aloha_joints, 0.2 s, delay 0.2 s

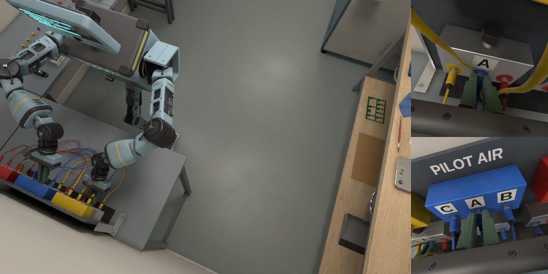R joints 130 9 -110 83 54 -64 -91, 680 -8 1094, 81 0 -58, 0 -100 -1, 11. L joints 123 30 -123 95 33 -49 -81, 683 172 958, 81 -2 -59, -2 -100 0, 11. Torso joints 445. Base. Camera 662 725 2174, -35 -15 -92, -38 92 0
[2.148, 0.521, -2.155, 1.650, 0.576, -0.863, -1.422, 0.10, 2.273, 0.162, -1.911, 1.444, 0.939, -1.122, -1.596, 0.10, 0.445, 0.000, 0.000, 0.000]

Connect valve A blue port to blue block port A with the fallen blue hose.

[2.148, 0.524, -2.156, 1.655, 0.573, -0.864, -1.420, 0.21, 2.275, 0.162, -1.908, 1.444, 0.955, -1.132, -1.601, 0.22, 0.446, 0.000, 0.000, 0.000]
